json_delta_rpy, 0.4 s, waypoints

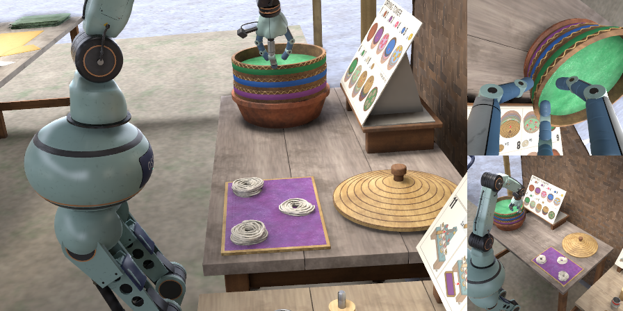R 434 235 233, 5 32 -95, 15 93 33, 39, tips 0 -28 147, 24 13 147, -24 14 147. Base. Camera 387 -1579 690, -5 92 -38, 100 2 -8

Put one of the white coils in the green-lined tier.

{"arm": {"position": {"x": -15.5, "y": -102.8, "z": 5.2}, "rotation": {"roll": -4.3, "pitch": 0.6, "yaw": -24.3}, "grip": 0.63, "thumb": {"thumb_x": 0.0, "thumb_y": -24.0, "thumb_z": 0.0}, "index": {"index_x": 22.0, "index_y": 13.0, "index_z": 0.0}, "middle": {"middle_x": -22.0, "middle_y": 12.0, "middle_z": 0.0}}}
